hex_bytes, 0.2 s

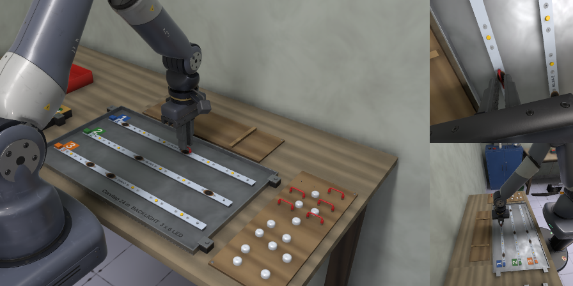R -68 607 932, 0 100 1, -61 1 -79, 13. Base. Camera 640, 0 55 84, 100 -1 0

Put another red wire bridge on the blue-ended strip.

9227C1796800800800E2C800800800
